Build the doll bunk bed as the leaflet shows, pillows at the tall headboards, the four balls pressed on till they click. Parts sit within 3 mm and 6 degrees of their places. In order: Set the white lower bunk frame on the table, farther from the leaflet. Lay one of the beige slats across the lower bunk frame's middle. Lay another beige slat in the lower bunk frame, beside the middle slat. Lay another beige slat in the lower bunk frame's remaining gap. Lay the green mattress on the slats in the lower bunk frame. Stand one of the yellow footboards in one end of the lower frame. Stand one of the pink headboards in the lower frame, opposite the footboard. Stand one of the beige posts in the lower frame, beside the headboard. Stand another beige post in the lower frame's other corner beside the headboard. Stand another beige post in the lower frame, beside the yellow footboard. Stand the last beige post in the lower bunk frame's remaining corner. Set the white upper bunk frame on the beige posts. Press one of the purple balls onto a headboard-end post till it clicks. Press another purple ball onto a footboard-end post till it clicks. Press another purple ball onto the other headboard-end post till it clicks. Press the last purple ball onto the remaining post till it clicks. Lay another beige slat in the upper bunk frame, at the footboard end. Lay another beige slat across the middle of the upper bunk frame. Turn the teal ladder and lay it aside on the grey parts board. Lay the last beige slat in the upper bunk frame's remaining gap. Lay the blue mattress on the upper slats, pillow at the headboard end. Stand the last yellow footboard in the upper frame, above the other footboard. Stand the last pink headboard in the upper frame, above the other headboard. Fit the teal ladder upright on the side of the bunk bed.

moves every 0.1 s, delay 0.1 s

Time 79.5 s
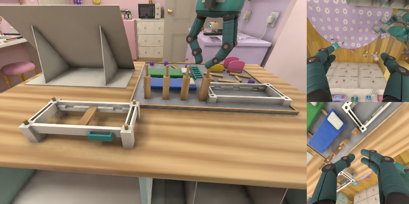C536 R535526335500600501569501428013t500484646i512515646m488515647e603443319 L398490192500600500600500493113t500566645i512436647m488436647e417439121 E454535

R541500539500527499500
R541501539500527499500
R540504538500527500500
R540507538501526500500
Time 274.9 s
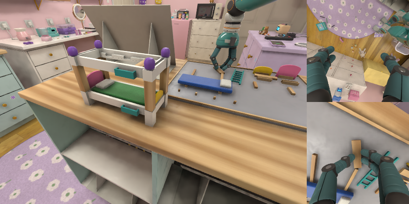C536 R581557403502600501600498503013t500485646i512515647m488515646e586477332 L398489192500600500600500493113t500566645i512436647m488436647e418438121 E454535

hold
Rt500504500i500495500m500496500
Rt500505500m500495500
Rt500505500i500494500
Rt500505500i500494500m500495500
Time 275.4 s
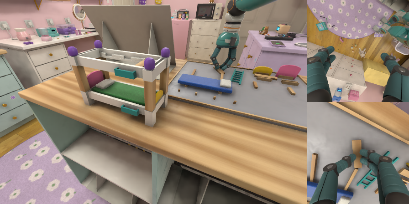C536 R581557403502600501600498503007t500488646i512512647m488512647e586477332 L398489192500600500600500493113t500566645i512436647m488436647e417438121 E454535

Rt500505500i500494500m500495500
Rt500502499i500498499m500499500
Rt500506497i500495497m500496498
Rt500511494i500491495m500493496
Rt500513494i500489495m500491496
R499499500
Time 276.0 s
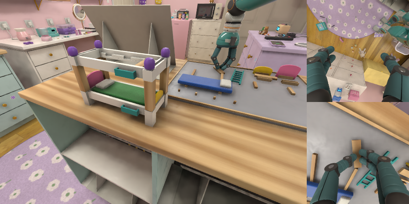C536 R581557403502600501600498503005t500489646i512511647m488511647e586477332 L398489192500600500600500493113t500566645i512436647m488436647e417438121 E454535

R499488500
R498473499
R494456495500502499500
R487445490500503499500
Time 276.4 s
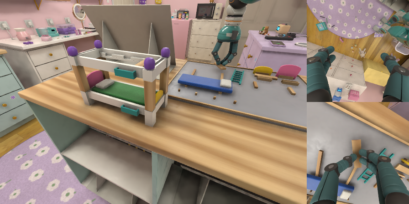C536 R580549403502600501600498503005t500489646i512511647m488511647e588473331 L398489192500600500600500493113t500566645i512436647m488436647e417438121 E454535

R477444484500504499500
R468451478500504498500
R462460475500505498500
R463470476500505498500
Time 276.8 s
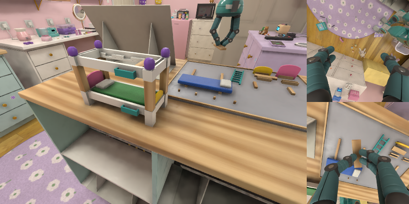C536 R569527396505600502600495497005t500489646i512510647m488511647e595458327 L398489192500600500600500493113t500566645i512436647m488436647e417438121 E454535

R477484485
hold
hold
hold
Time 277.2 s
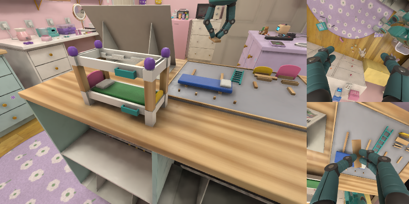C536 R561520391507600502600493493005t500489646i512510647m488511647e597454326 L398489192500600500600500493113t500566645i512436647m488436647e418438121 E454535

hold
hold
R482494488500503499500
R463488476500505498500
R452486470501506497500
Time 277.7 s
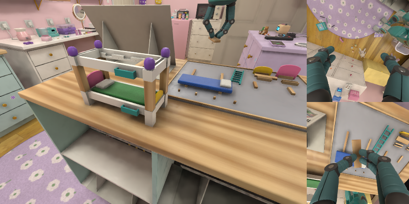C536 R558520389507600501599493492005t500489646i512510647m488511647e596454326 L398489192500600500600500493113t500566645i512436647m488436647e417438121 E454535

R448489467501506497500
R446492466500506497500e478503511
R447495466500507497500
R447497467500507497500
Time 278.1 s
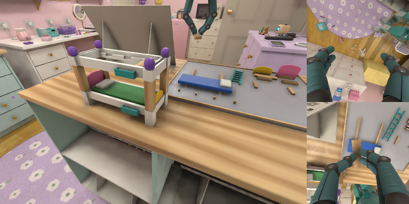C536 R536515375511599502598489483005t500489646i512510647m488511647e590455330 L398489192500600500600500493113t500566645i512436647m488436647e417438121 E454535

R446499466500507497500
R445500466500507497500
R446500466500507497500
R446500466499507497500
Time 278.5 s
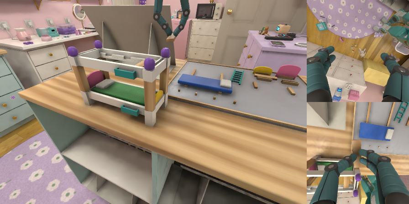C536 R513514361516599502595485473005t500489646i512510647m488511647e574459335 L398489192500600500600500493113t500566645i512436647m488436647e417438121 E454535

R447500466499507497500e448499503
R447501466500506497500e447492499
R450501470500506498500e449490495
R463509477500505498500e461498495
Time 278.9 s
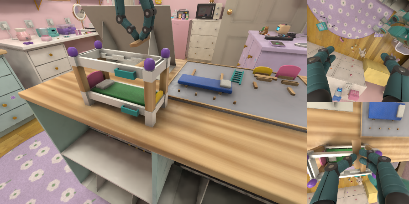C536 R489514346521598500591481463005t500489646i512510647m488511647e551460337 L398489192500600500600500493113t500566645i512436647m488436647e417438121 E454535

R477512486500503499500
R491511494
R498503499
hold
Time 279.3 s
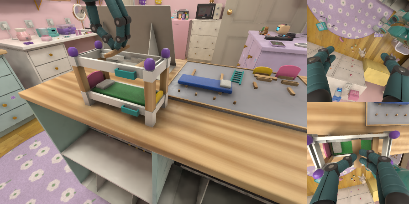C536 R478519339523597499589479459005t500489646i512510647m488511647e539460336 L398490192500600500600500493113t500566645i512436647m488436647e417438121 E454535

hold
R501504501499501500500
R501508502
R501507501
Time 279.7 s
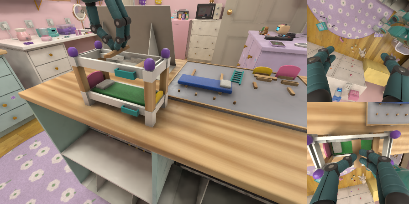C536 R478519339523597498588479459005t500489646i512510647m488511647e540461336 L398490192500600500600500493113t500566645i512436647m488436647e417438121 E454535

R499503499499500501500
R500503500496501502500
R501506501494502503500
R501508501495501502500
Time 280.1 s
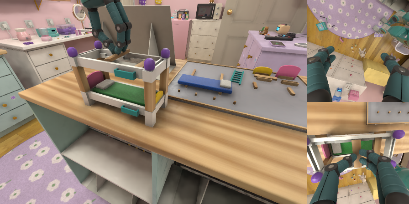C536 R478521339521598495588479458005t500489646i512510647m488511647e540462336 L398490192500600500600500493113t500566645i512436647m488436647e417438121 E454535

R500506501
R499503501
R499502500501500501500
R501502499503500505500
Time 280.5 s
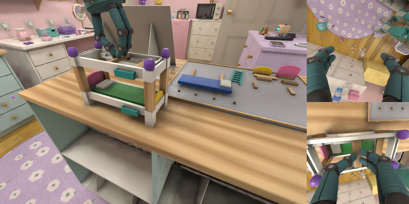C536 R479524340520598491588478458005t500489646i512511647m488511647e541464336 L398490192500600500600500493113t500566645i512436647m488436647e417438121 E454535

R503503499505500510500
R504504499505500512500
R504504499505500512500
R502503499503500508500
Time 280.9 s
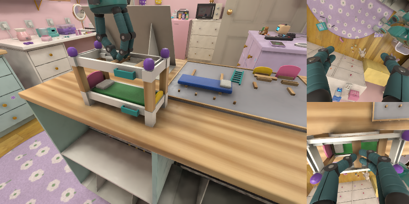C536 R479525339508600497590492458005t500489646i512511647m488511647e549464337 L398490192500600500600500493113t500566645i512436647m488436647e417438121 E454535

hold
hold
hold
R500500500t500509496i500493497m500494497
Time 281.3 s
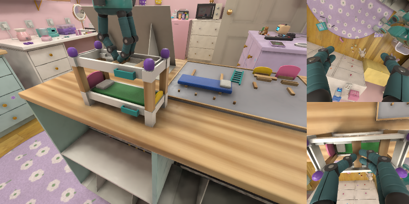C536 R479526339501600500591499458005t500489646i512511647m488511647e554464338 L398490192500600500600500493113t500566645i512436647m488436647e417438121 E454535

Rt500501498i500499498m500499498
Rt500496499i500503499m500503499
Rt500495500i500504500m500504500
hold
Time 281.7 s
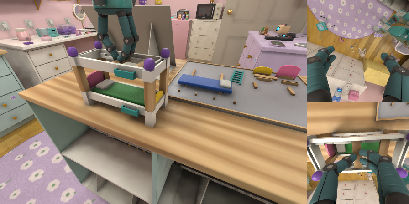C536 R479526339501600500591499458007t500487645i512512646m488512646e554464337 L398490192500600500600500493113t500566645i512436647m488436647e417438121 E454535

hold
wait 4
R501500500
hold
hold
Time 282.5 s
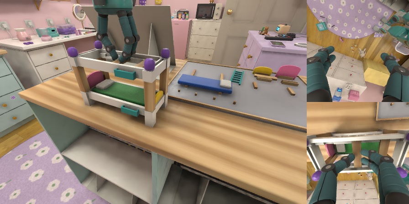C536 R480526339501600499591499458013t500484646i512514647m488514646e554464337 L398490192500600500600500493113t500566645i512436647m488436647e417438121 E454535

hold
R501488500t500492500i500508500m500508500
R505476502t500491500i500509500m500509500
R523475510501501500500i500508500
R543483517
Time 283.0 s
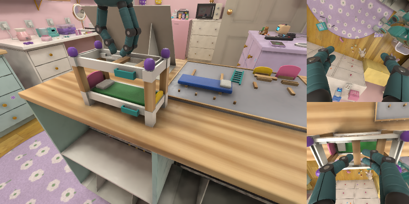C536 R481520340500600500591499458024t500478646i512520647m488520647e555461337 L398490192500600500600500493113t500566645i512436647m488436647e417438121 E454535

R555490522500502500500
R558497524
R558500525500502500500
R558501524500502499500
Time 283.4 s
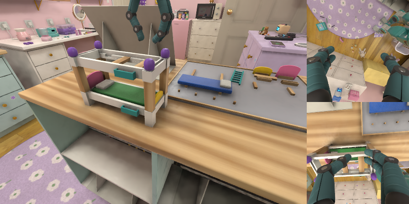C536 R502516348501600500590500456031t500475646i512524647m488523647e575456335 L398490192500600500600500493113t500566645i512436647m488436647e417438121 E454535

R558500524500502499500
R558500525500502500500
R559501525500502500500
R558501524500502500500
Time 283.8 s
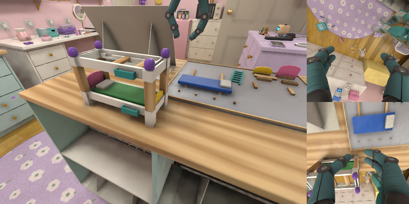C536 R527516359501600500588499453031t500475646i512524647m488523647e594450327 L398490192500600500600500493113t500566645i512436647m488436647e417438121 E454535

R558502524500503500500
R558503525
R558507525501502499500
R557510524501502499500
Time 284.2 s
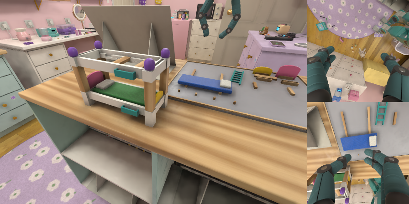C536 R550516368501600500587499450031t500475646i512524647m488523647e605444318 L398490192500600500600500493113t500566645i512436647m488436647e417438121 E454535

R556515524500502500500
R554521524500502500500
R550531522501502499500
R544539519501502499500
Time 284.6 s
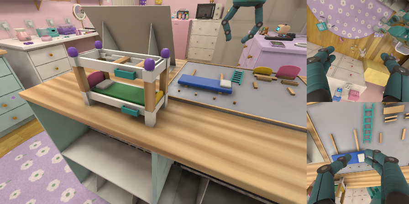C536 R578523379501600500585499447031t500475646i512524647m488523647e608443315 L398490192500600500600500493113t500566645i512436647m488436647e417438121 E454535

R534547515
R524552511501501500500
R513546506
R505533502e493513509
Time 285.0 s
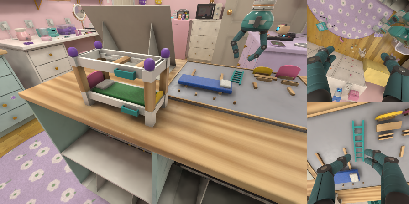C536 R593542386502600500584499446031t500475646i512524647m488523647e606451320 L398490192500600500600500493113t500566645i512436647m488436647e417438121 E454535

R501517500
R499505500
hold
hold
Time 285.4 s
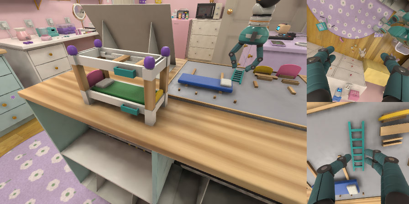C536 R595550386502600500584499446031t500475646i512524647m488523647e604454322 L398489192500600500600500493113t500566645i512436647m488436647e418437121 E454535

R500508500
R499515500500500499500
R500516500
R500513500
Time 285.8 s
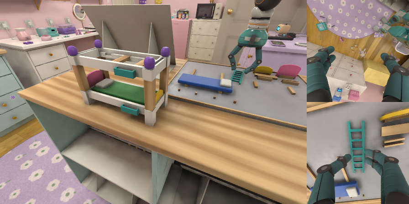C536 R595554386502600500584498446031t500475646i512524647m488523647e603456323 L398489192500600500600500493113t500566645i512436647m488436647e418437121 E454535

R500508500
hold
hold
hold
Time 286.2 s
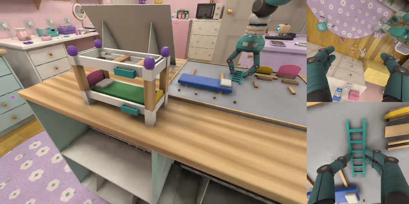C536 R595557386503600501584498446031t500475646i512524647m488523647e602458324 L398489192500600500600500493113t500566645i512436647m488436647e418437121 E454535

Rt500505500i500494500m500495500
hold
Rt500505500i500494500m500495500
Rt500505500i500494500m500495500
Rt500503500i500497500m500495500
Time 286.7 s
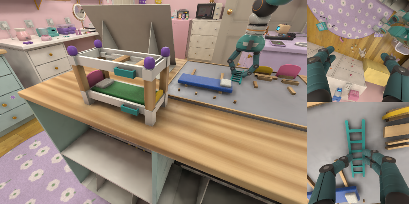C536 R595557386503600501584498446022t500480646i512519647m488519647e602458323 L398489192500600500600500493113t500566645i512436647m488436647e418437121 E454535

Rt500504498i500496498m500497499
Rt500509496i500493497m500494497
Rt500513495i500490496m500491496
hold
R500499500
R500496500
R500493501
R500492500
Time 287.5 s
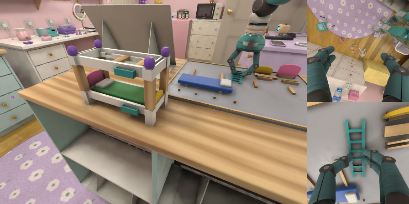C536 R595556386503600501584498446022t500480646i512519647m488519647e602457323 L398489192500600500600500493113t500566645i512436647m488436647e418437121 E454535

R500494500
R500497500
hold
hold
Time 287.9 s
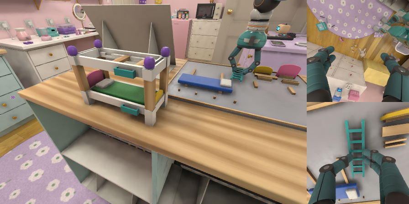C536 R595554386503600501584498446022t500480646i512519647m488519647e603456323 L398489192500600500600500493113t500566645i512436647m488436647e418437121 E454535

R502495497500495500500
R504490494500489500500
R507490492500485500500
R508493490499482500500
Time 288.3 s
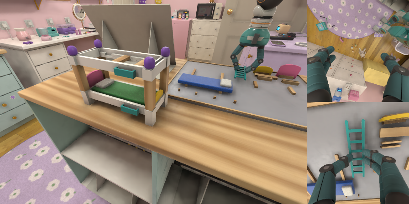C536 R596552385503600501588498452022t500480646i512519647m488519647e604454321 L398489192500600500600500493113t500566645i512436647m488436647e418437121 E454535

R509496490499482500500
R508498490500482501500
R509499490500481501500
R509499489500481500500
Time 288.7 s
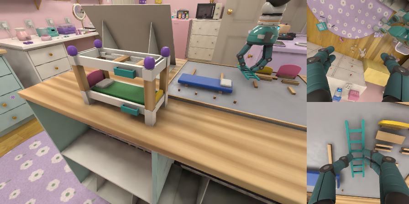C536 R599549380502600500598499481022t500480646i512519647m488519647e607450318 L398489192500600500600500493113t500566645i512436647m488436647e418437121 E454535

R508500489500482500500
R509500489500482500500
R509500489499482500500
R509500489499482500500
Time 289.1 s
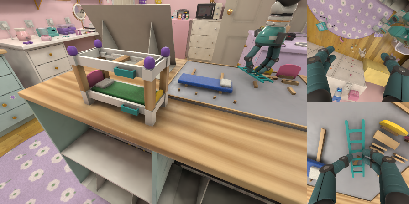C536 R603549375501600500600499509022t500480646i512519647m488519647e609446316 L398489192500600500600500493113t500566645i512436647m488436647e418437121 E454535

R508500490500482500500
R508500490500482500500
R509500489500482500500
R509500490500482500500
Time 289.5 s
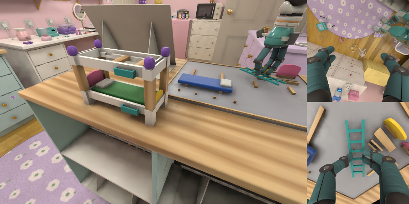C536 R606549371501600500595499532022t500480646i512519647m488519647e610444313 L398489192500600500600500493113t500566645i512436647m488436647e418437121 E454535

R509500489500482499500
R508500490500482499500
R508501489499481500500
R509500490499482500500
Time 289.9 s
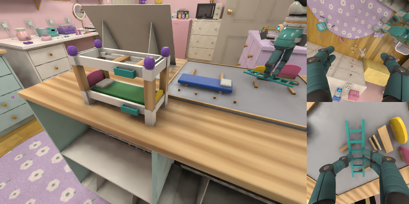C536 R610549366502600500580499560022t500480646i512519647m488519647e611441311 L398489192500600500600500493113t500566645i512436647m488436647e418437121 E454535

R509501490500482500500e505496494
R508502489500482500500
R508501489500481500500
R509504489500482499500
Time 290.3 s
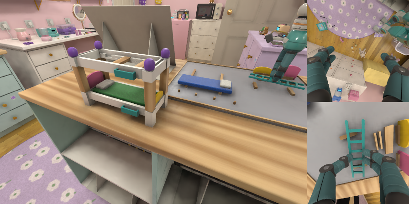C536 R614551362502600500561499579022t500480646i512519647m488519647e612440309 L398489192500600500600500493113t500566645i512436647m488436647e418438121 E454535

R507507492500484499500
R505510493500487500500
R502508496500493500500
hold
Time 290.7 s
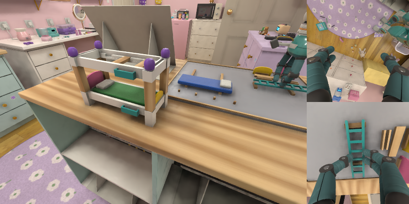C536 R617554358502600500542499591022t500480646i512519647m488519647e613439308 L398490192500600500600500493113t500566645i512436647m488436647e417438121 E454535

R500500500
R500499500500500500500
hold
R500500500
R500503501500500501500
R500505503501500502500
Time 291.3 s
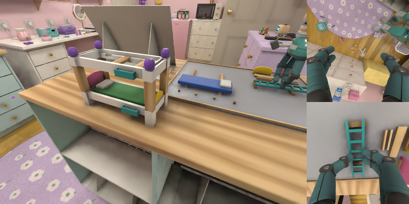C536 R617554358503600500541499591022t500480646i512519647m488519647e613439308 L398489192500600500600500493113t500566645i512436647m488436647e417438121 E454535

R500504502501500502500
hold
hold
Rm500491497
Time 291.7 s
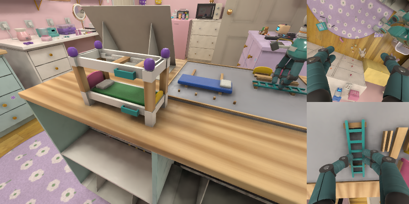C536 R617555359500600501541499591022t500480646i512519647m488519647e613440309 L398489192500600500600500493113t500566645i512436647m488436647e417438121 E454535

Rt500509497i500493498m500494498
Rt500501499i500500499m500500499
R499499500t500496500i500505500m500505500
Rt500495500
R500500500t500495500i500505500m500505500
R500499500t500496500i500504500m500504500
R501490501499504500500t500490500i500511500m500511500
